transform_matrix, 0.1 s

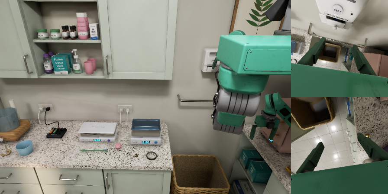R 330 -141 981, 0 0 -100, 0 -100 0, 104. L 597 75 1330, 59 0 -81, 1 -100 0, 80. Base. Camera -558 530 1668, 90 2 -44, 3 -100 0
right matrix: 1.000 0.000 0.000 0.330 0.000 -1.000 0.000 -0.141 0.000 0.000 -1.000 0.981; gripper: 0.104
left matrix: 0.809 0.006 0.587 0.597 0.006 -1.000 0.003 0.075 0.587 0.001 -0.809 1.330; gripper: 0.080
base: 0.000 0.000 0.000

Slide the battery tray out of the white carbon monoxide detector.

stay
